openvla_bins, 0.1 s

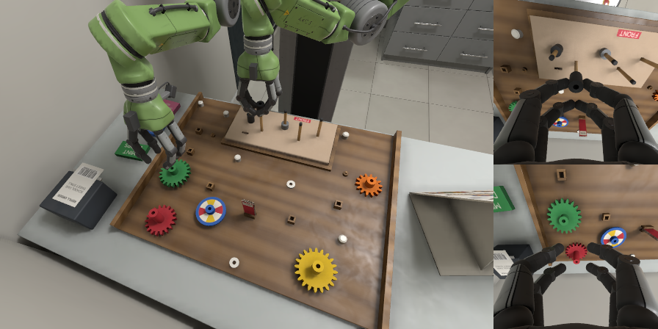R -194 -19 558, 0 73 68, 93 25 -26, 34, tips 18 -25 146, 18 25 146, -18 24 146, -18 -24 146. L 31 -145 636, 4 68 73, 96 18 -22, 16, tips 18 16 146, 18 -16 146, -18 -7 143, -18 6 143. Base. Camera 596, -9 -54 -84

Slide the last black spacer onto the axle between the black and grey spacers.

128 128 128 128 128 128 69 128 128 128 128 128 128 128 128 128 128 128 128 128 129 129 128 128 128 2 128 128 128 128 128 128 128 128 128 128 128 128 128 128 128
